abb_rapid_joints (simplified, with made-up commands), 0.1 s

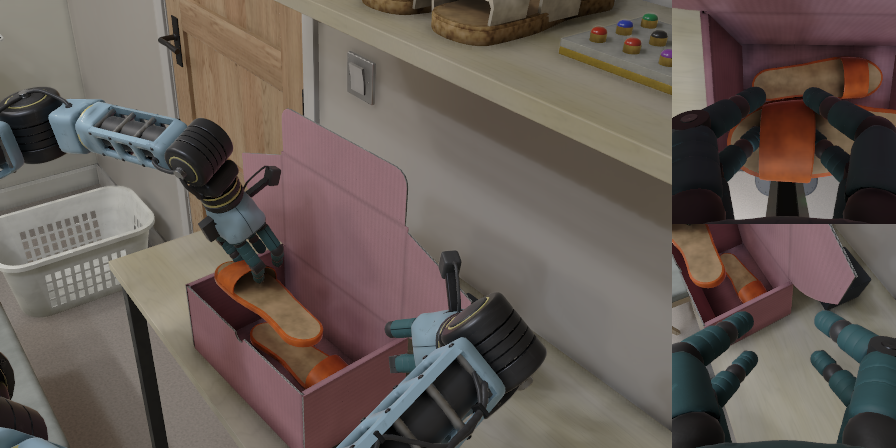R joints 127 78 -120 89 137 -66 33, 534 -336 1169, 39 66 -65, 86 -51 0, 45, tips 19 -30 131, 19 31 131, -19 31 131, -19 -31 131. L joints 97 19 -87 92 -103 89 -17, 530 16 1093, 36 0 -93, -1 -100 -1, 27, tips 19 22 131, 19 -21 131, -19 -23 131, -19 23 131. Torso joints 748. Base. Camera 34 -775 1741, 54 66 -53, 77 -63 0
T_ROB_R: MoveAbsJ [127.2,78.2,-119.9,88.8,137.0,-65.8,33.1], v10, fine, tool0;
T_ROB_R: g_MoveTo 45.2;
T_ROB_R: Set_thumb [18.6,-30.5,130.8];
T_ROB_R: Set_index [18.6,30.9,131.3];
T_ROB_R: Set_middle [-18.6,30.9,131.3];
T_ROB_R: Set_ring [-18.6,-30.9,131.3];
T_ROB_L: MoveAbsJ [97.0,19.2,-87.0,92.4,-103.4,89.0,-17.4], v10, fine, tool0;
T_ROB_L: g_MoveTo 27.2;
T_ROB_L: Set_thumb [18.6,21.9,130.9];
T_ROB_L: Set_index [18.6,-21.4,131.0];
T_ROB_L: Set_middle [-18.6,-23.0,131.2];
T_ROB_L: Set_ring [-18.6,22.7,131.1];
Set_torso [747.8];
Set_base [0.0,0.0,0.0];

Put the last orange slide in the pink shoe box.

T_ROB_R: g_MoveTo 45.3;
T_ROB_R: Set_thumb [18.6,-30.7,130.8];
T_ROB_R: Set_index [18.6,30.9,130.7];
T_ROB_R: Set_middle [-18.6,30.9,130.7];
T_ROB_R: Set_ring [-18.6,-30.9,130.7];
T_ROB_L: MoveAbsJ [95.9,18.9,-87.4,91.3,-103.1,88.4,-18.0], v50, fine, tool0;
T_ROB_L: Set_thumb [18.6,21.8,131.3];
T_ROB_L: Set_index [18.6,-21.8,131.1];
T_ROB_L: Set_middle [-18.6,-7.2,126.2];
T_ROB_L: Set_ring [-18.6,8.9,127.1];
